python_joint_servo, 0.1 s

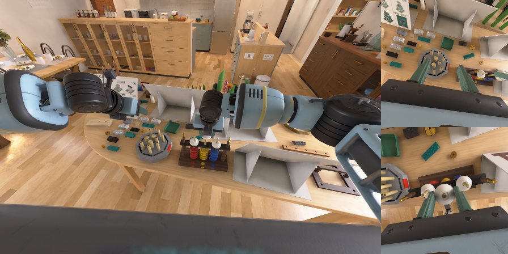R joints 100 19 -97 94 74 -80 -98, 503 -49 232, 25 -2 -97, -8 -100 0, 42. L joints 105 59 -88 127 58 -73 -115, 494 233 362, 66 -8 -75, -13 -99 0, 60. Torso joints 503. Base. Head 3 45. Camera 114 4 670, 70 4 -71, 5 -100 0
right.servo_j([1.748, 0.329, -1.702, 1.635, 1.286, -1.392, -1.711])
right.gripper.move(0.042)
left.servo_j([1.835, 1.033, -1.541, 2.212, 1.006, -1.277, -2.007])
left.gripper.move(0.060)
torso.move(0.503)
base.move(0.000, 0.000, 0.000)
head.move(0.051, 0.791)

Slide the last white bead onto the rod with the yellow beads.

right.servo_j([1.710, 0.322, -1.722, 1.614, 1.245, -1.359, -1.711])
right.gripper.move(0.032)
left.servo_j([1.835, 1.034, -1.540, 2.214, 1.006, -1.277, -2.007])
head.move(0.052, 0.788)
